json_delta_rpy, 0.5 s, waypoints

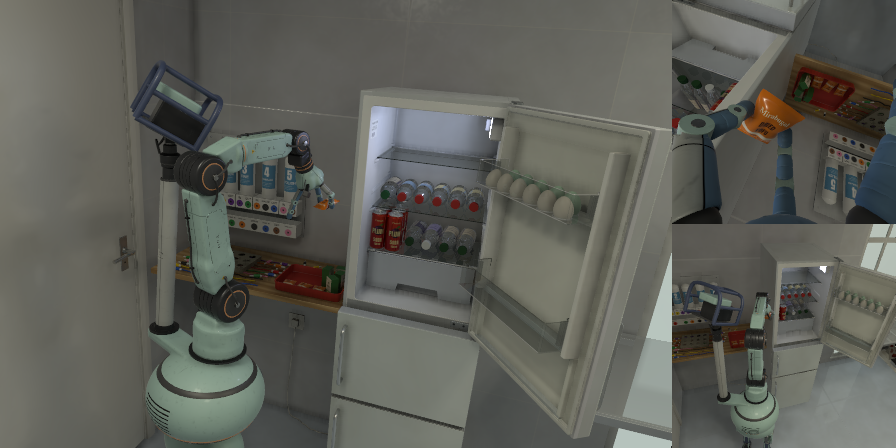R 397 16 474, 53 0 -85, -10 99 -6, 96, tips 0 -45 147, 97 56 127, -8 6 147. Base. Camera -783 -1065 925, 72 62 -31, 66 -74 7

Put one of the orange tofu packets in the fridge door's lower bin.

{"arm": {"position": {"x": 3.0, "y": 1.6, "z": -1.0}, "rotation": {"roll": -0.1, "pitch": 0.2, "yaw": 0.0}, "grip": 0.65, "thumb": {"thumb_x": 0.0, "thumb_y": 2.4, "thumb_z": -0.2}, "index": {"index_x": 0.5, "index_y": 0.2, "index_z": -0.6}, "middle": {"middle_x": 1.1, "middle_y": -2.9, "middle_z": -0.8}}, "base": {"forward": 4.7, "left": -6.5, "turn_left": -1.1}}
